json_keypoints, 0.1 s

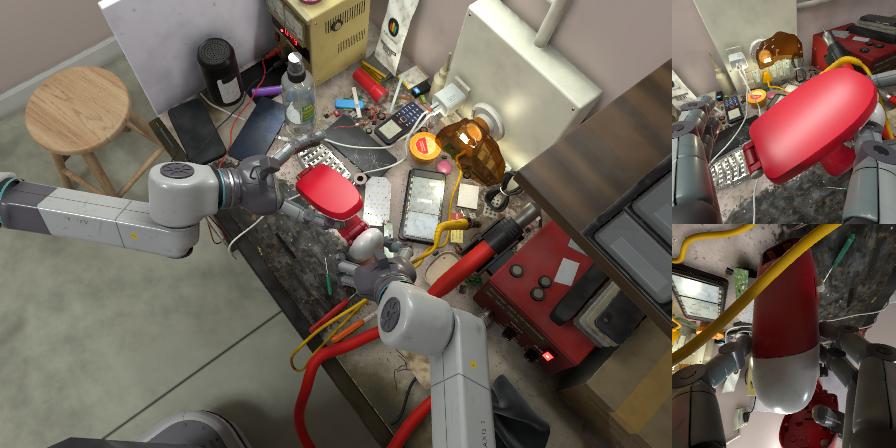R 656 132 116, 24 66 -71, -95 31 -4, 57, tips 0 -38 146, 12 39 146, -12 32 147. L 656 246 194, 88 -31 -37, -39 -91 -15, 126, tips 0 75 145, 12 -74 147, -12 -74 147. Camera 428 -82 967, 23 31 -92, 80 -60 0
{"right": {"points": [627.7, 52.3, 201.5, 693.0, 119.7, 117.4, 619.8, 143.3, 114.7], "thumb": [0.0, -38.4, 145.5], "index": [11.5, 39.2, 146.4], "middle": [-11.5, 32.2, 146.6]}, "left": {"points": [551.0, 284.0, 238.0, 627.7, 180.0, 182.9, 684.5, 312.7, 204.9], "thumb": [0.0, 75.4, 145.4], "index": [11.5, -74.1, 146.5], "middle": [-11.5, -74.1, 146.5]}}

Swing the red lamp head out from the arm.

{"right": {"points": [627.4, 52.0, 200.5, 685.8, 121.7, 116.1, 626.3, 140.9, 113.9], "thumb": [0.0, -26.6, 143.6], "index": [11.5, 30.5, 145.5], "middle": [-11.5, 21.6, 144.6]}, "left": {"points": [556.4, 288.1, 263.2, 637.4, 187.5, 208.0, 688.4, 322.7, 229.9], "thumb": [0.0, 75.2, 145.4]}}
